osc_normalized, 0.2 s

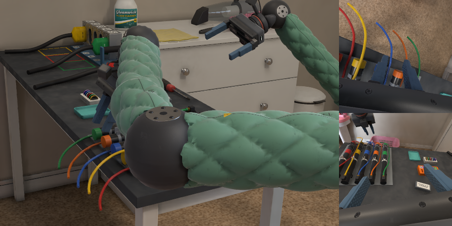R 536 -607 215, 78 48 -39, 61 -73 31, 110. L 811 -229 97, 41 11 -91, 70 -68 23, 30. Camera 560 906 553, 7 -93 -35, -100 -9 3

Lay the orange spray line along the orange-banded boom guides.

[-0.005, -0.002, -0.003, 0.003, 0.002, 0.001, -1.00, 0.043, -0.211, -0.006, 0.003, -0.003, 0.111, 0.45]
